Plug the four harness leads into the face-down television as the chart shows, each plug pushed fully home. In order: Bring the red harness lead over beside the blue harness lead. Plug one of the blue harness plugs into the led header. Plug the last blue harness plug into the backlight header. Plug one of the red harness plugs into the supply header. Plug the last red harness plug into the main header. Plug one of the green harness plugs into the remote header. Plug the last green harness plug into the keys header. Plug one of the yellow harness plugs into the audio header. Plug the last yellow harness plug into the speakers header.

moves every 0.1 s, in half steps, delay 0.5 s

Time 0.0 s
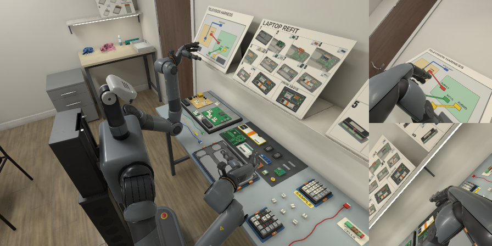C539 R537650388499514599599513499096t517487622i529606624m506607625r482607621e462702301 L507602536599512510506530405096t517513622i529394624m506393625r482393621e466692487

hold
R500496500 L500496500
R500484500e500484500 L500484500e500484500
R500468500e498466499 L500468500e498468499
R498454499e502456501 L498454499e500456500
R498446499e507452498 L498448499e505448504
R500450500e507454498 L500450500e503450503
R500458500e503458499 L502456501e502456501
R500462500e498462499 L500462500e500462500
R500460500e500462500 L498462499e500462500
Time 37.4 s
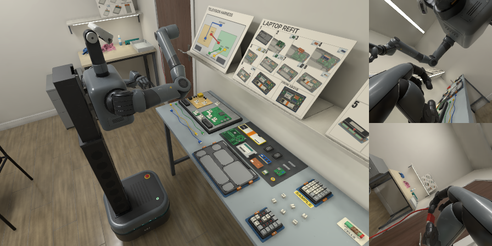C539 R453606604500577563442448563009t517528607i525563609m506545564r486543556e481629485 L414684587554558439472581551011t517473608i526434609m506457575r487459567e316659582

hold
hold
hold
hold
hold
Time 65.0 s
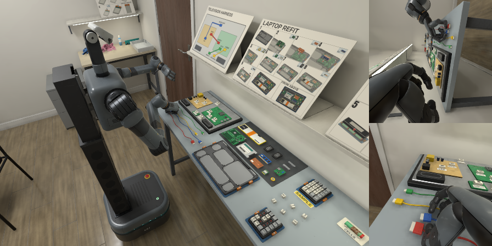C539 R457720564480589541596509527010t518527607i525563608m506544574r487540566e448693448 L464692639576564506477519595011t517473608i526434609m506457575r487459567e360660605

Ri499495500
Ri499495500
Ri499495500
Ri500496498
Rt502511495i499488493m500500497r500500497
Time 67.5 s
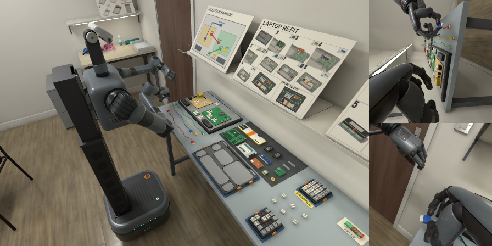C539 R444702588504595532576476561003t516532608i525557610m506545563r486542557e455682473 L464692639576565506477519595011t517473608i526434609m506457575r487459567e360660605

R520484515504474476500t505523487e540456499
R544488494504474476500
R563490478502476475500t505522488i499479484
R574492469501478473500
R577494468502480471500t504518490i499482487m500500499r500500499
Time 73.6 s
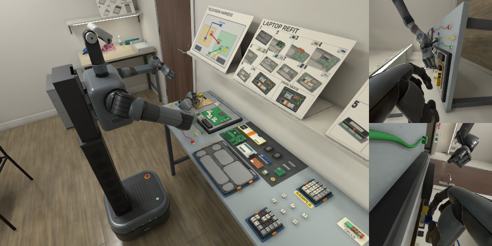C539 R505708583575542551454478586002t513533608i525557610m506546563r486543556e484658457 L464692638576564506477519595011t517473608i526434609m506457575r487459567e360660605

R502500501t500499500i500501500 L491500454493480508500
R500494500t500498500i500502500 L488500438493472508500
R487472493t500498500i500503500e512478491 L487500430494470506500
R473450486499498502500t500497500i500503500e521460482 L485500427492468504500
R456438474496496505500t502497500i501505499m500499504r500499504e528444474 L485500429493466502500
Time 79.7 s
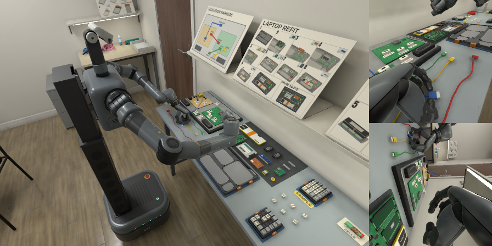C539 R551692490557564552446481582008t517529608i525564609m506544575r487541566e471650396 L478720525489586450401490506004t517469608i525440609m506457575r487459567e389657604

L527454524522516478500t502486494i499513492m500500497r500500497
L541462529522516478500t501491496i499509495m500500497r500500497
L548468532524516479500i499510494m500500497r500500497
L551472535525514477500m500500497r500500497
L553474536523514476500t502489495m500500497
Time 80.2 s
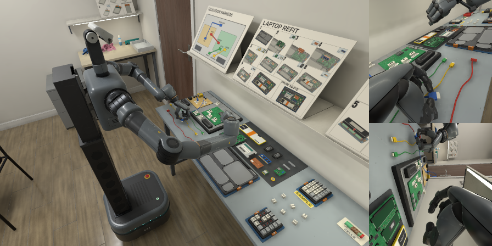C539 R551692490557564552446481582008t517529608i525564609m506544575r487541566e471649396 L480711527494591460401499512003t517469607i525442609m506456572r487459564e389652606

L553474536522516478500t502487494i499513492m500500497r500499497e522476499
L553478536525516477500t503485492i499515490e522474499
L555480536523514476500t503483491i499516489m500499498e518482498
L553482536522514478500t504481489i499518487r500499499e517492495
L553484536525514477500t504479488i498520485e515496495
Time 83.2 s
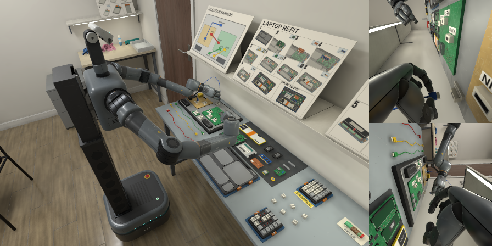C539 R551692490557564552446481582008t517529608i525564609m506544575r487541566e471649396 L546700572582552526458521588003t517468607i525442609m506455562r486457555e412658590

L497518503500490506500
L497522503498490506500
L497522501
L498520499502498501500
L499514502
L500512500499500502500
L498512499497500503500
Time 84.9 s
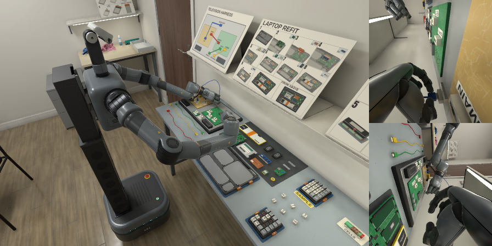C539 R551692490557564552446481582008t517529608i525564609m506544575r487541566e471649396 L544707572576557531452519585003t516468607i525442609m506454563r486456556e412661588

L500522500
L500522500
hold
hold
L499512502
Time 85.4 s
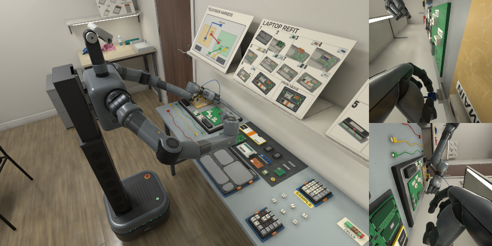C539 R551691490557564552446481582008t517529608i525564609m506544575r487541566e471649396 L544708572576557530451519585003t516468607i525442609m506454563r486456556e412661588

L499508502
L500506500
hold
hold
R495500477502492501500 Lt504489495i499511493
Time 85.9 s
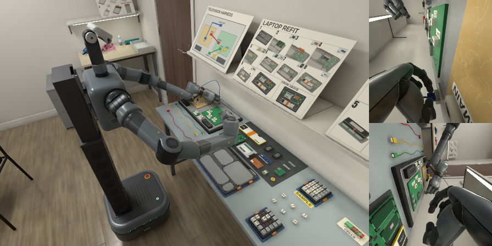C539 R551691490557564552446481582008t517529608i525564609m506544575r487541566e471650396 L544709572575558530451519585003t514468607i525442609m506454563r486456556e413660588

R491500454503484499500 L500504500t499500500i500501500
R491500446500482500500 L500502500t500501500i500499500
R493502449497484501500 L500496500t500502500i500498500
R496500469 L489476494497498501500t500503500i500497500
L477456488493496502500t500503500i500497500
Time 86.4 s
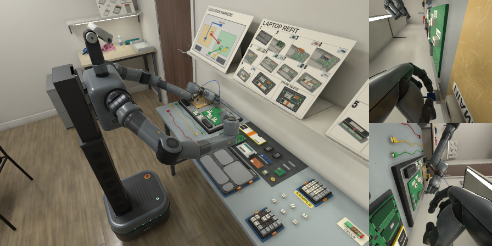C539 R551691488555564554444481581008t517529608i525564609m506544575r487541566e470649396 L544709572575559530451519585003t515468607i525442609m506454563r486456556e413660588

L459442477486488504500t501504500i500494500m500501504r500502504
L444436468478482507500t502502500m500500506r500501505
L437444457475480510500m500500506r500501505
L438456447475478512500t502500501m500500506r500501505
L443472440475480517500m500501505r500501504
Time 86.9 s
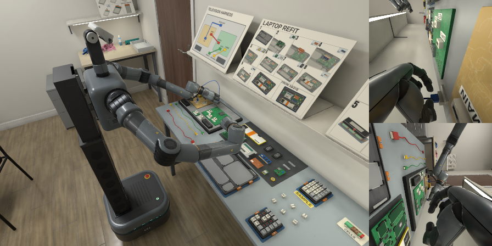C539 R549692478549564559436481574008t517529608i525564609m506544575r487541566e468648393 L543706571574560530450520584007t514470607i525440609m506454563r486456556e412659590

L443484438474482519500t501500500m500501504r500501504
L444490436476482519500
L445494434476482519500
L447494435476482521500m500500501
L448494437478482522500e507508492
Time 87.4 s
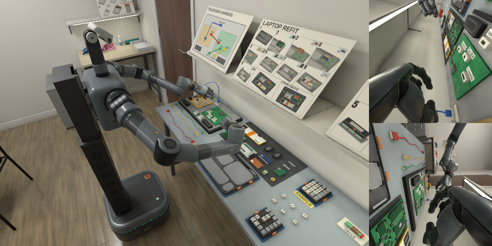C539 R549692478549564559436481574008t517529608i525564609m506544575r487541566e468648393 L527692560563572528434531569012t517473608i526434609m506455571r487459563e401655600

L452496439479482522500e512508489
L453498439478480522500e514516484
L457500441478478520500
R500498500500498500500 L460502444481478519500
L462502444480478516500
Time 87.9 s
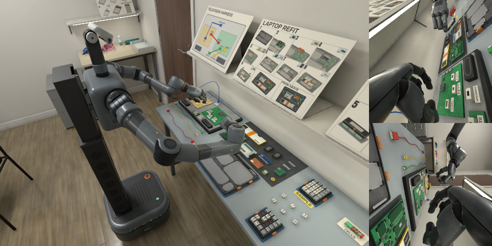C539 R549692478549564559436481574008t517529608i525564609m506544575r487541566e468648393 L511690542544588518418531548011t517473607i526434609m506456575r487459566e398658600

L466506446480476516500
L472508448480474514500
L473510450480472510500
L477512452479472505500
L482514455480472503500e503532461
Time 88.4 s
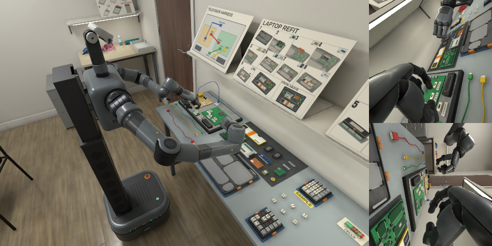C539 R549691478549564559435481574008t517529608i525564609m506544575r487541566e469648393 L498690525524597506406522525011t517473607i526434609m506456575r487459566e401663595

L487518459480472503500e501530462
L492520461480472502500e496532458
L495520465479472499500e492532457
L497522465478472497500e489532460
L499524468477472498500
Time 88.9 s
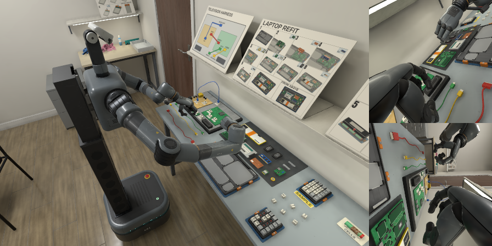C539 R549691478549564559435481574008t517529608i525564609m506544575r487541566e469648393 L490693510515598491401515496011t517473607i526434609m506456575r487459566e404673584

L500526468477472500500
R500500500 L503528467476474502500
L506532466475476504500
L509538469476478507500
L510540472478480507500
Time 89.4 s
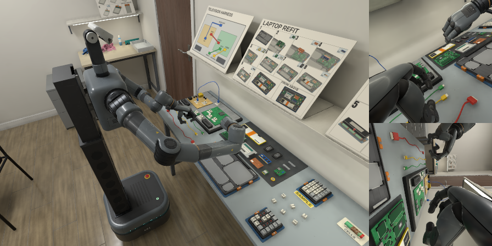C539 R549692478549564559435481574008t517529608i525564609m506544575r487541566e469648393 L489698499520595475406511466011t517473607i526434609m506456575r487459566e402682573

L508532477481486506500
L505522485488492504500
hold
L500502500498498499500
hold
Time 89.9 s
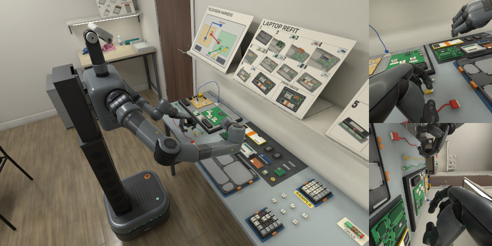C539 R549692478549564559435481574008t517529608i525564609m506544575r487541566e469648393 L490707490523588459417496444011t517473607i526434609m506456575r487459566e399689561

L500500500500500500500
L499500497t500502500i500498500
L501506485500494500500e510498491
L505516472500488500500
L508526465500484500500
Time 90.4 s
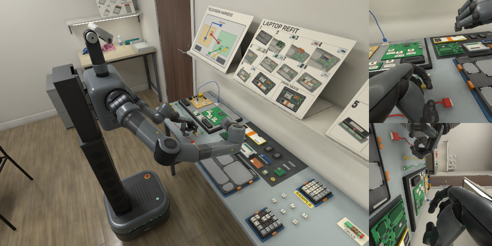C539 R549692478549564559435481574008t517529608i525564609m506544575r487541566e469648393 L491711487524586454421490440011t517473607i526434609m506456575r487459566e397691556

L506532464500484500500
L503530478500490500500
L500526494
L500518500
L499510502
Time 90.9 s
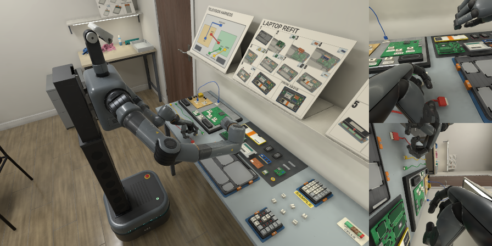C539 R549692478549564559435481574008t517529608i525564609m506544575r487541566e469648393 L492713483526586455425490435014t517475607i526432609m506456575r487459566e399691553

hold
Lr500500501
hold
hold
L503504499t500495500i499505500
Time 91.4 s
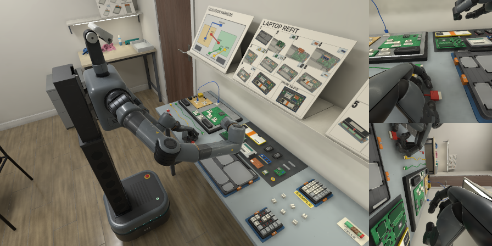C539 R549691478549564559435481574008t517529608i525564609m506544575r487541566e469648393 L493720479529586457429490431014t517475607i526432609m506456575r487460566e399692547

L504500495
Li499505500
Li499506500
L500496500t500501500
L500490500501500498500t501498498i500505497r500500499
L500478500508506496500t502488495i499512493m500500497r500500497
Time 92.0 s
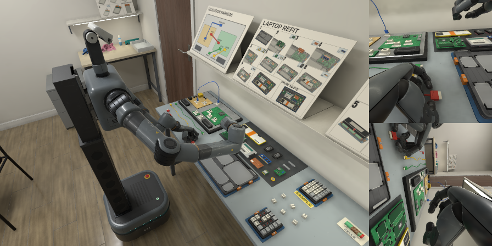C539 R549691478549564559435481574008t517529608i525564609m506544575r487541566e469648393 L493720479529586458429490431009t517471608i525436609m506456575r487460567e400691546

L501464498514514496500t502485494i499513492
L503456497519520494500t501489497i499510495m500500497r500500497e528484516
L506452496522524491500m500500497r500500497e533478520
L506458496526524492500t502490496m500500497r500500497
L505464491526526492500m500500497r500500497
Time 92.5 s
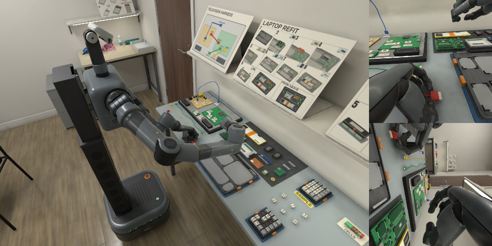C539 R549692478549564559435481574008t517529608i525564609m506544575r487541566e469648393 L494718478529586458428491431006t517471607i525441609m506456575r487460566e400691546

L508470488527526495500
L510476489527526497500m500500497r500500497
L510478489527526497500
L510478489527526497500m500500497r500499498
L510478489525528496500
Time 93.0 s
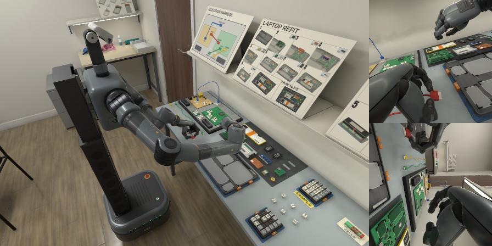C539 R549691478549564559435481574008t517529608i525564609m506544575r487541566e469648393 L495707478528592471416509447005t516470607i525440609m506456569r487459561e407687550

L510480495525528496500
L515482512525528496500m500499498r500499499e527468526
L520484528525528496500
L525488549525528496500
L527492567523528495500
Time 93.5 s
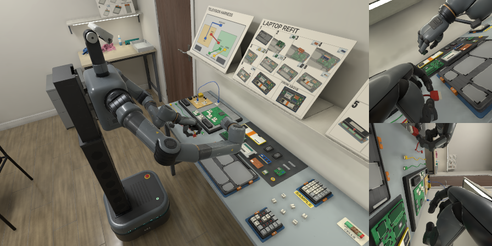C539 R549692478549564559435481574008t517529608i525564609m506544575r487541566e469648393 L497700475526596489406523475005t516470607i525440610m506456565r487459558e416680551

L530492578522528493500
L532494583522528491500t502488495i499513492r500499500
L532496585523528489500t503486494i499515491e489460574
L532496585523526489500t503484492i499517489
L530496585523526489500t504482491i499518488
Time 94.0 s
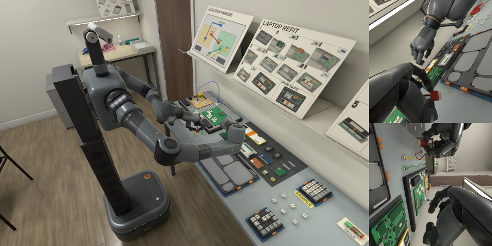C539 R549692478549564559435481574008t517529608i525564609m506544575r487541566e469648393 L503696483530595505405529507005t516470607i525440610m506455563r487458557e421672560

L529496586522528486500t504480490i499520486
L530498589522528485500t504479489i498521485
L530498589522526485500
L530498589522524485500e474462544
L531498587522524485500
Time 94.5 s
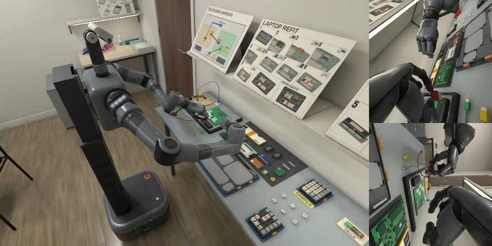C539 R549692478549564559435481574008t517529608i525564609m506544575r487541566e469648393 L512695507541590517414533538005t516470607i525441609m506455563r486457557e418663580

L530500585522526486500
L528504578524526487500
L525516555525524490500
L519528530522522491500
L513524511517518493500
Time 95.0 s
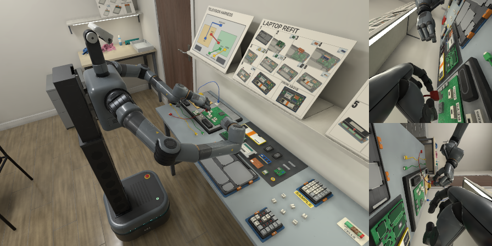C539 R549692478549564559435481574008t517529608i525564609m506544575r487541566e469648393 L521694531559578523432532566005t516469607i525441609m506455563r486457557e411653594

L507518505510510497500t504481490i499519487
L502508501504504499500t504483492i499517490r500500499
Lt503487495i499513493m500500499r500500498
Lt502489496i499512494r500500499
L500500500500500500500
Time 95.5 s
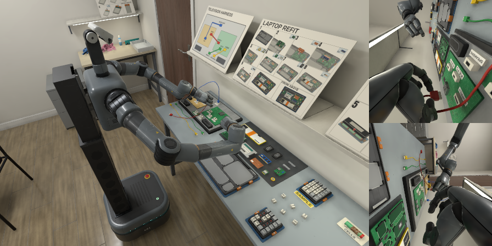C539 R549692478549564559435481574008t517529608i525564609m506544575r487541566e469648393 L528698547572566524452522585005t516469608i525441609m506455563r486457557e408649598

Li499512493m500500501r500500501
L499506502501492503500
L501512504500486506500
L501518503499484508500
L501520503499484508500
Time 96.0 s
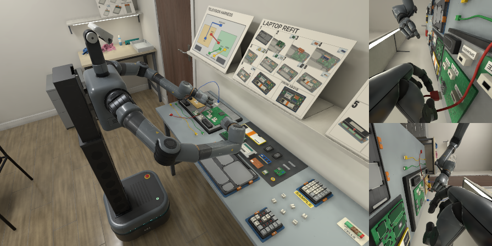C539 R549692478549564559435481574008t517529608i525564609m506544575r487541566e469648393 L529699547573565523455519587005t516470608i525441610m506455562r486457555e408650598

L499520502501488504500
L499518502
L500514500
L500510500
L500510500
